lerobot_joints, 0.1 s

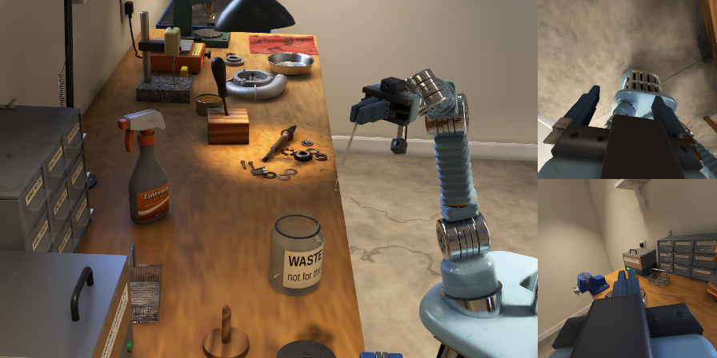R joints -48 8 -22 70 -63 22 43, 615 -154 1170, 99 9 8, 9 -100 0, 4. L joints -25 11 -1 62 -20 113 17, 424 203 932, 0 0 -100, 0 -100 0, 94. Torso joints 236. Camera 1499 513 1603, -63 -63 -46, -72 69 4
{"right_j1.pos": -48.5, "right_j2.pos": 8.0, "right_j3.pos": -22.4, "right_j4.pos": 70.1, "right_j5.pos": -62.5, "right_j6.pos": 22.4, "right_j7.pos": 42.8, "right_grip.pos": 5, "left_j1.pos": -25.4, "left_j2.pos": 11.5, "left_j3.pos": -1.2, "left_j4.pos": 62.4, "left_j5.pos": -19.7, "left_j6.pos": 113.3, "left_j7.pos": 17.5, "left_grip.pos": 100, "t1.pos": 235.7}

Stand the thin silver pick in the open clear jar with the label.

{"right_j1.pos": -42.9, "right_j2.pos": 13.8, "right_j3.pos": -20.5, "right_j4.pos": 62.8, "right_j5.pos": -53.9, "right_j6.pos": 21.1, "right_j7.pos": 36.0, "right_grip.pos": 5, "left_j1.pos": -25.4, "left_j2.pos": 11.5, "left_j3.pos": -1.2, "left_j4.pos": 62.4, "left_j5.pos": -19.7, "left_j6.pos": 113.3, "left_j7.pos": 17.5, "left_grip.pos": 100, "t1.pos": 235.7}
